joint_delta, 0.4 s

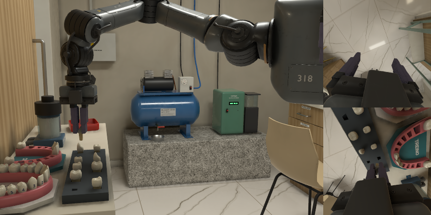R joints 30 116 -47 103 -71 19 66, 261 -645 111, 0 0 -100, 41 -91 0, 13. L joints 158 13 -114 118 -48 55 -158, 320 12 319, 0 0 -100, 0 -100 0, 94. Torso joints 547. Base. Camera 1015 -56 333, -90 -40 -17, -41 91 0

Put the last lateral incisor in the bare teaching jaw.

R246445720296484541599494 L500500500500500501500500 B500500500
